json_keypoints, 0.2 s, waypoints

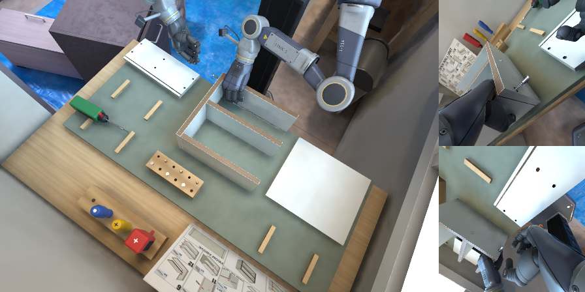R 313 -92 157, 6 100 -6, 5 -7 -100, 14, tips 18 27 110, 17 69 113, 6 43 78, -10 40 67, -21 39 60. L 321 56 68, -1 18 -98, -100 2 2, 10, tips 5 -31 123, 20 -56 125, 5 -56 124, -12 -55 121, -28 -55 110. Base. Camera 786 240 840, -33 -14 -93, -55 83 7
{"right": {"points": [306.5, -211.2, 164.1, 312.3, -90.5, 173.5, 314.0, -92.7, 139.8], "thumb": [17.7, 26.8, 109.6], "index": [17.0, 68.6, 113.2], "middle": [6.1, 42.7, 78.1], "ring": [-10.2, 39.6, 67.4], "little": [-21.2, 38.9, 59.8]}, "left": {"points": [323.0, 34.8, 186.5, 306.4, 56.2, 68.7, 336.2, 55.5, 68.1], "thumb": [4.9, -31.2, 122.9], "index": [19.9, -56.1, 124.9], "middle": [4.6, -56.0, 124.5], "ring": [-12.0, -55.4, 121.2], "little": [-28.3, -54.7, 109.7]}, "base": [0.0, 0.0, 0.000]}

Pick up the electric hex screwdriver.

{"right": {"points": [306.7, -211.3, 163.6, 310.5, -87.9, 213.9, 316.4, -95.5, 98.3], "thumb": [15.9, -11.2, 123.3], "index": [20.9, 103.9, 124.9], "middle": [4.1, 103.3, 125.0], "ring": [-12.2, 102.0, 122.2], "little": [-27.9, 97.2, 105.3]}, "left": {"points": [322.7, 35.1, 181.8, 310.7, 56.5, 63.9, 330.7, 55.8, 63.5], "thumb": [18.3, -78.2, 96.0], "index": [19.2, -29.1, 111.0], "middle": [4.8, -46.0, 119.5], "ring": [-11.7, -50.7, 119.2], "little": [-26.3, -53.5, 109.4]}, "base": [0.4, 0.3, 0.000]}
